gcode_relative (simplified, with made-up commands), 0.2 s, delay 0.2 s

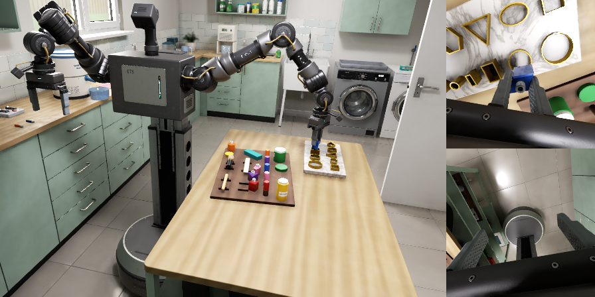R 585 -93 324, 0 0 -100, 0 -100 0, 110. L -19 770 106, 0 0 -100, 87 -48 0, 26. Base. Camera 1441 753 665, -88 -25 -40, -29 96 3

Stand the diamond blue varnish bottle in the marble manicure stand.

T2 G91 G1 X-46.0 Y20.5 Z-0.8 A-0.3 B-0.1 C-6.3 S0.0
